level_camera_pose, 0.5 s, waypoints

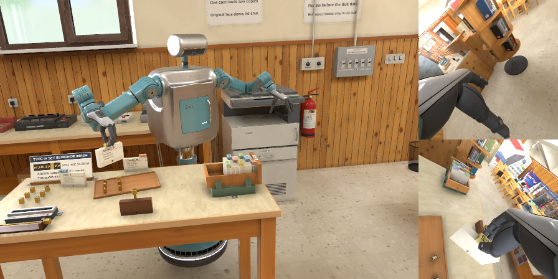R -438 374 1233, 0 100 -1, 83 0 -56, 13, tips 16 32 124, 21 60 125, 5 60 126. L 410 411 1826, 0 100 0, -93 0 36, 96, tips 15 12 123, 21 -106 124, 4 -106 125. Base. Camera 631, -1 30 96, 100 5 0
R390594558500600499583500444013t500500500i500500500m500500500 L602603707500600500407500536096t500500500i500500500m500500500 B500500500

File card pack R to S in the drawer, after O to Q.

R398594568500600500592500461000t502519493i499487495m500492497
